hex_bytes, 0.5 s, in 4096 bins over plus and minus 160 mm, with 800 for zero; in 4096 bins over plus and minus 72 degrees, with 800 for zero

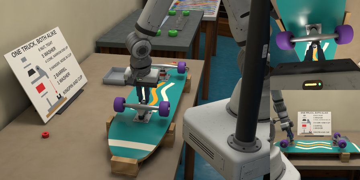R 17 530 1051, 7 97 25, -96 0 27, 13. Base. Camera 1489, -1 43 90, 100 3 0

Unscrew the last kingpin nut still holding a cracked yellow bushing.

81E8347F67FA803219EA7800800800
